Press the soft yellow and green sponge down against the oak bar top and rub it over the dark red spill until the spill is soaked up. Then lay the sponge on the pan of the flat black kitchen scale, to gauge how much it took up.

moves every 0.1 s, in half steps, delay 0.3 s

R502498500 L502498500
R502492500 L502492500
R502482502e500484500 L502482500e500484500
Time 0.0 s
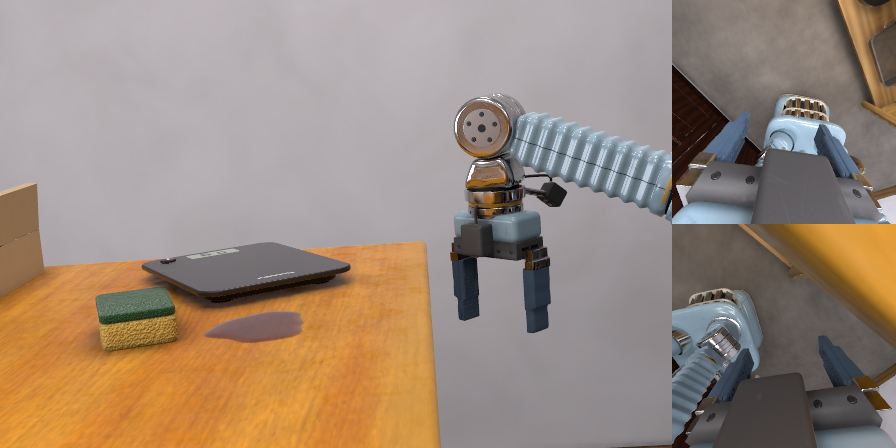C509 R543580544500600500434500575094e608558515 L604580372500600500434500575094e664562404

R502466502e500466500 L502466502e502466500
R502452502e500456500 L502452502e500456500
R502444500e496456502 L502444500e492456504
R500444500e496456502 L500444500e492454504
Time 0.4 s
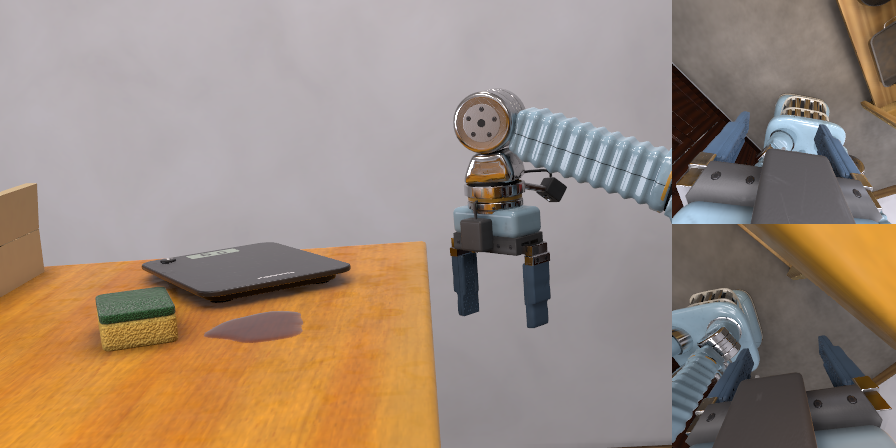C509 R543576544500600500434500575094e608554515 L604576372500600500434500575094e664559404

R500450500e498454502 L500448502e498454502
R502452500e500454500 L502452500e502454500
R502452500e500456500 L502452500e500454500
R502452502e500456500 L502452500e500456500
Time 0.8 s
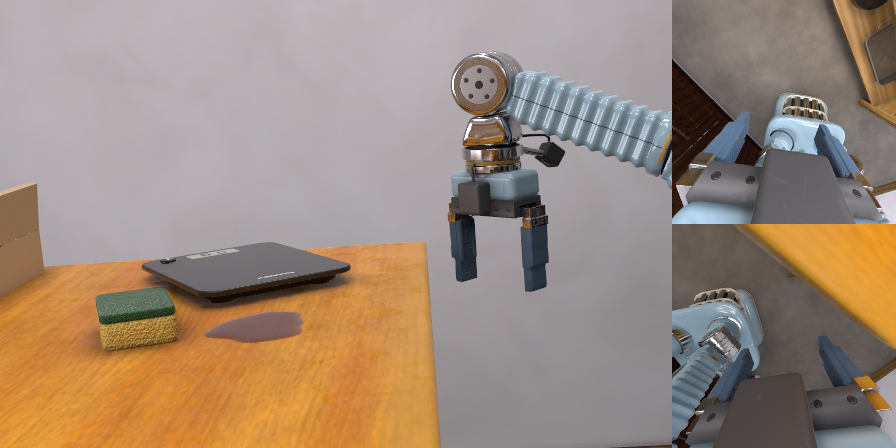C509 R543566544500600500434500575094e607545515 L604565372500600500434500575094e663549404

R502454502e500456500 L502454502e502456498
R502460500e504456498 L502460500e506458494
R502472500e506462496 L502472500e510464496
hold
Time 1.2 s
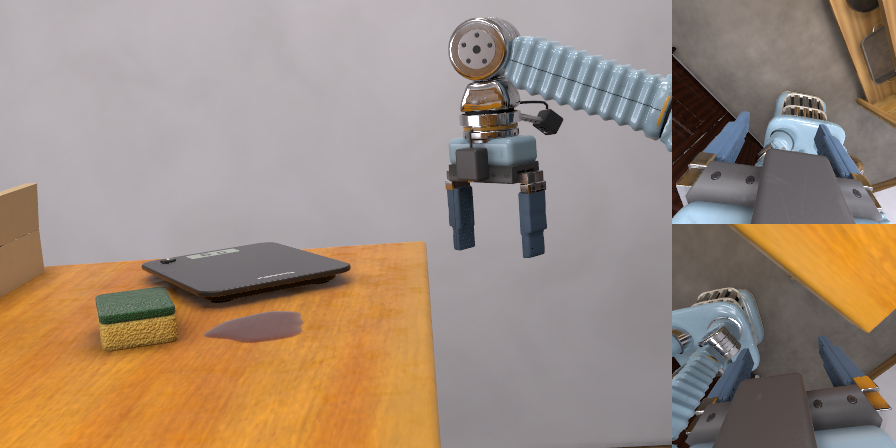C509 R543557544500600500434500575094e607537515 L604557372500600500434500575094e663542404

hold
hold
hold
hold
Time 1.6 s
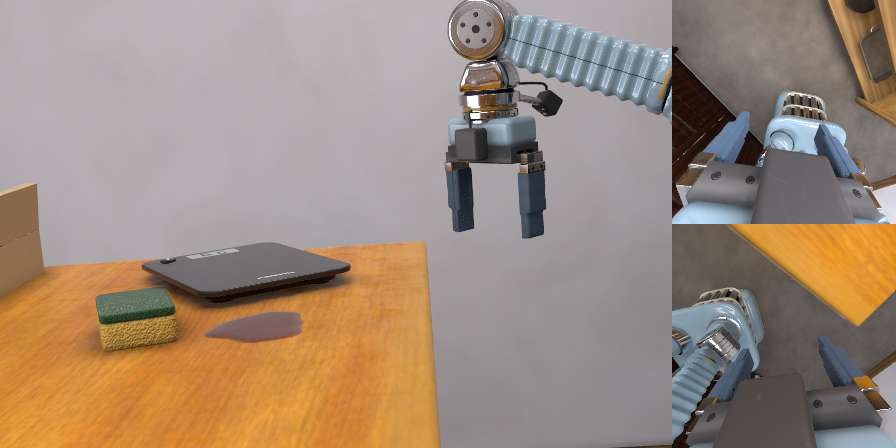C509 R543553544500600500434500575094e608530515 L604553372500600500434500575094e664535404

Re504500510
Re509502526
Re511504536
Re511506538
